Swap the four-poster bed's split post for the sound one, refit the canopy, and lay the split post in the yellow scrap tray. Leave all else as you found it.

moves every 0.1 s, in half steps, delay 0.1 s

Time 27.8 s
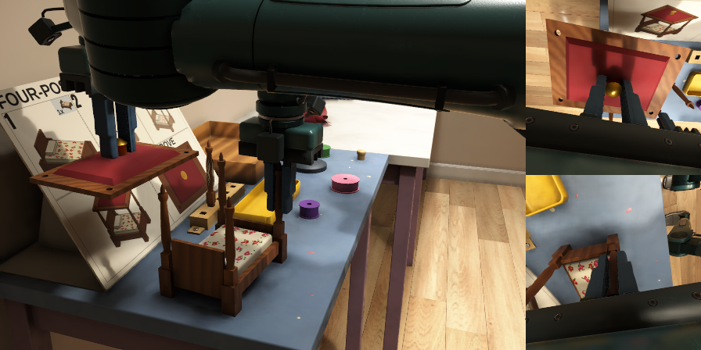C519 R505572423500600501590500457012e563516472 L455542401500600500548500588021e482500331

hold
hold
hold
R500486500
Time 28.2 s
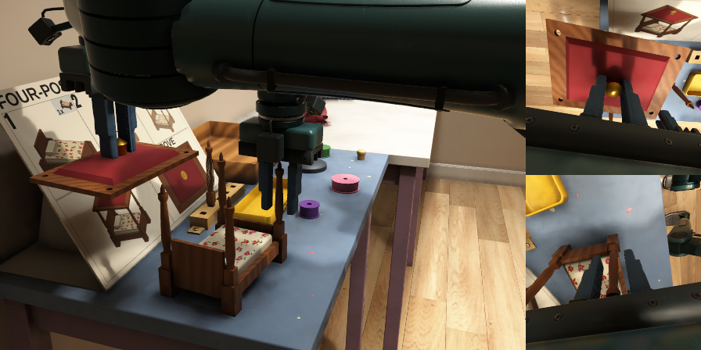C519 R505572423500600501590500457030e563516472 L455542401500600500548500588021e482500331

R500468500
R500440500
R500420500
R494410509
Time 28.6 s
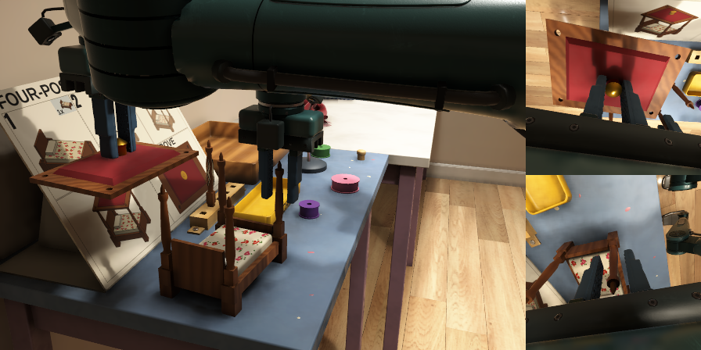C519 R505566423500600500590500457030e562513472 L455542401500600500548500588021e482500331

R485416519500498498500
R468446544498496500500
R450482567498494500500
R443506581500494500500 L513500505
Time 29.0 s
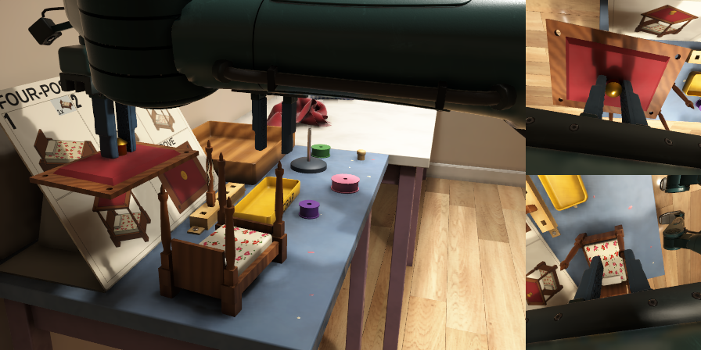C519 R502549427500600500591500458030e561505472 L455542400500600500548500588021e482500332

R440512583500492500500 L530500511
R439512581500492500500 L552500516
R438510583502494500500 L573500522
R441510581502494502500 L586502527500498498500
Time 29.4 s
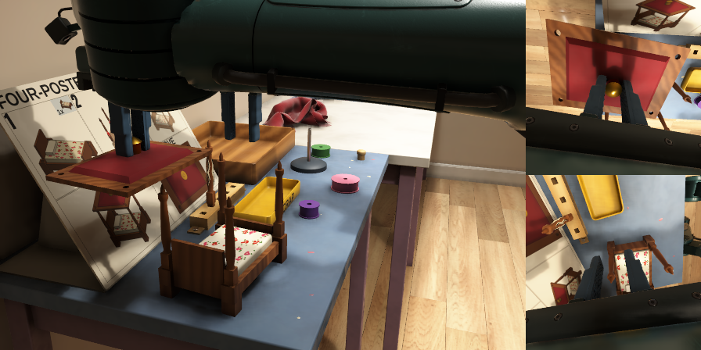C519 R489551444501600499593499463030e559505470 L461542402500600500548500588021e482501331

R444510576500494502500 L593502531
R456510560500494500500 L586502529
R468508540502496500500 L572504524
R483504523 L552512516e503502513
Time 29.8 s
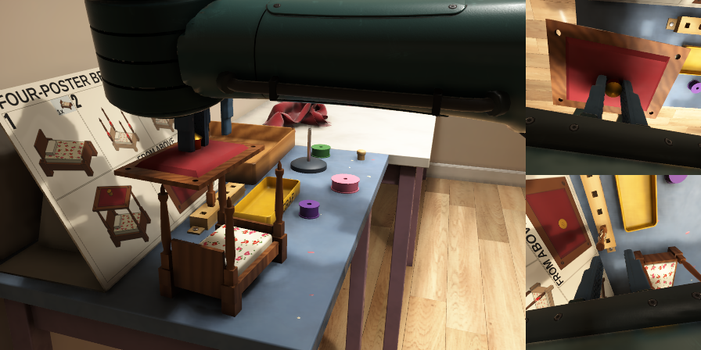C519 R478552460501600499594498467030e553504463 L479543408500600500547500588021e483502335

L527520508
L510516502
L504508501
hold
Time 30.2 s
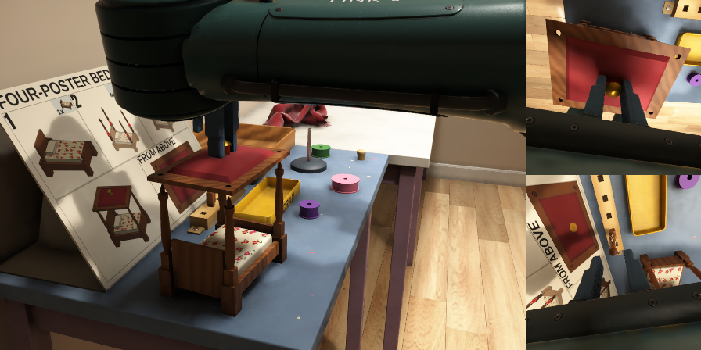C519 R476553462501600500595499468030e551503460 L486546411500600500547500588021e484504337

L500500500
hold
L498504500
L500508502
L500510502
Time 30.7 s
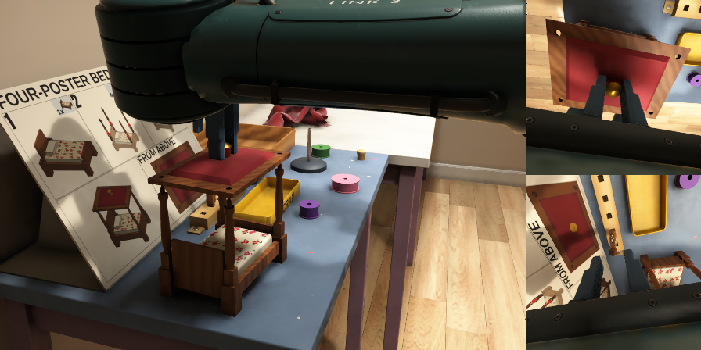C519 R476553462501600500595499467030e551503461 L486546411500600500547499588021e484504336

L500510502
L500510500
L500510500
L500508500
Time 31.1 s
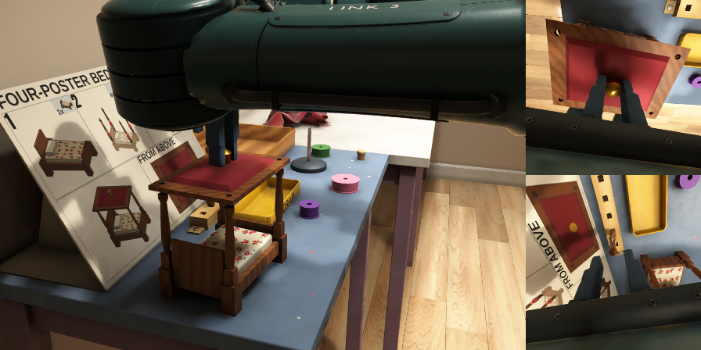C519 R476553462501600500595499467030e551503461 L486549411500600500547499588021e484505337

L500510500
L500510500
L500510500
L500506500
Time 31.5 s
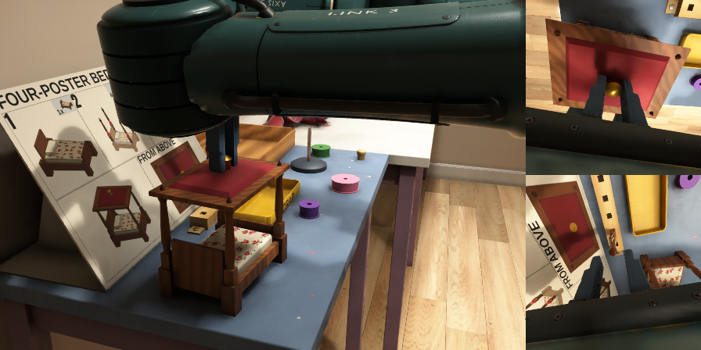C519 R476553462501600500595499467030e551503461 L486551411500600500547500588021e484506336

L500500500
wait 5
R498512498 L500500500500500500521
R499524496 L500498500
R499536496 L500486500
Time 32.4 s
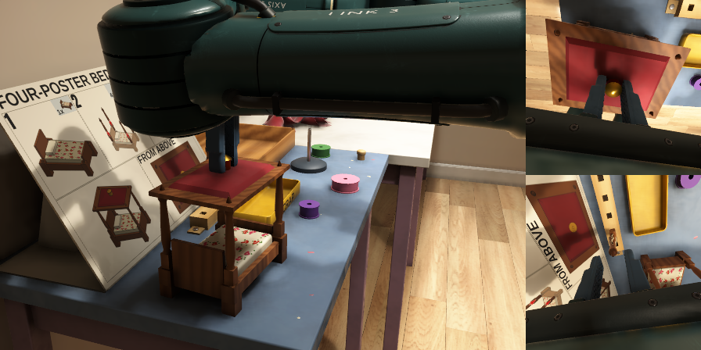C519 R476554462501600500595499468030e551504460 L486551411500600500547500588026e484506337

R498540498 L500470500500500500520
R500536498 L500456498
R500528500500500500479 L503446495
R500516502 L512442476e495464485
